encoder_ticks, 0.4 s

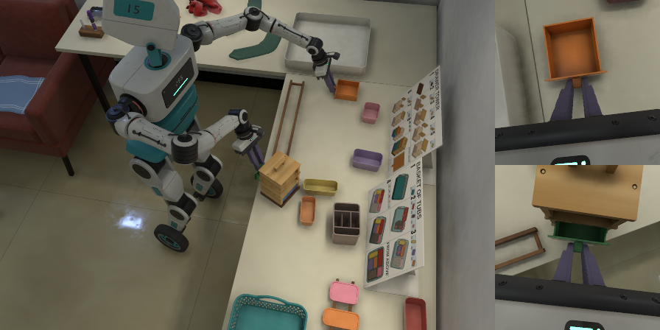R joints 98 11 -112 100 -107 73 -73, 486 -24 893, 36 -8 -93, -23 -97 0, 17. L joints 67 65 -84 61 84 -51 11, 570 573 821, 37 9 -93, 22 -98 0, 17. Torso joints 381. Base. Camera 1051 -984 2470, -32 49 -81, 88 46 -7
3168,2169,770,3181,831,2880,1217,17,2813,2783,1098,2744,3001,1467,2175,17,381,0,0,2048

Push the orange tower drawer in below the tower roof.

3161,2173,769,3125,835,2862,1163,0,2813,2782,1098,2742,3002,1467,2174,0,381,0,0,2048
